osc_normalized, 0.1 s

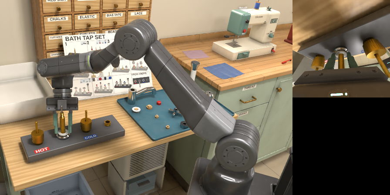R 662 -13 61, -24 44 -86, -88 -48 0, 37. Camera 158 769 760, 22 -83 -51, -95 -30 9

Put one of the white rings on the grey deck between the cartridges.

[0.005, 0.000, 0.001, 0.000, 0.000, 0.000, 0.07]
